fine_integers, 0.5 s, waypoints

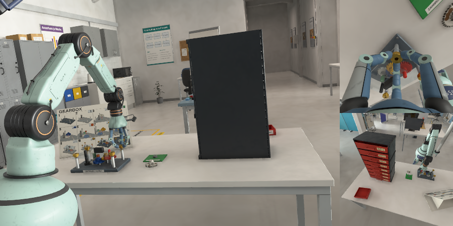R 473 177 93, 0 0 -100, -79 -61 0, 20, tips 0 -18 145, 16 9 146, -15 9 146. Base. Camera -524 -1008 472, 75 64 -16, 63 -77 -12
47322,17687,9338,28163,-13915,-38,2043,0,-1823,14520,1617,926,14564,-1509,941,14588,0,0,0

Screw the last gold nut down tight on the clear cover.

47439,17665,9282,28210,-13873,16,3328,0,-2579,14568,2196,1274,14609,-2194,1282,14637,16,17,-1
